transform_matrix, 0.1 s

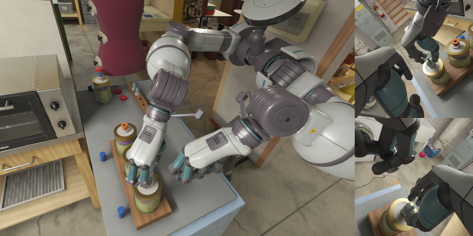R 734 473 198, 1 1 -100, 69 72 1, 28, tips 22 33 153, 35 81 155, 9 80 154. L 618 538 253, 0 0 -100, -100 -3 0, 23, tips 24 -28 133, 25 -88 135, 9 -54 92. Camera 783 772 673, -27 -71 -64, -96 27 11
right matrix: -0.719 0.694 0.011 0.734 0.695 0.719 0.006 0.473 -0.003 0.012 -1.000 0.198; gripper: 0.028; thumb: 0.022 0.033 0.153; index: 0.035 0.081 0.155; middle: 0.009 0.080 0.154
left matrix: 0.027 -1.000 0.002 0.618 -1.000 -0.027 0.001 0.538 -0.001 -0.002 -1.000 0.253; gripper: 0.023; thumb: 0.024 -0.028 0.133; index: 0.025 -0.088 0.135; middle: 0.009 -0.054 0.092

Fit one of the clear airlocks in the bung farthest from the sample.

right matrix: -0.719 0.695 0.009 0.734 0.695 0.719 0.005 0.473 -0.003 0.010 -1.000 0.197; gripper: 0.042; thumb: 0.021 0.025 0.153; index: 0.034 0.090 0.155; middle: 0.009 0.091 0.154
left matrix: 0.026 -1.000 0.001 0.619 -1.000 -0.026 0.001 0.538 -0.001 -0.001 -1.000 0.252; gripper: 0.024; thumb: 0.025 -0.028 0.133; middle: 0.009 -0.054 0.093
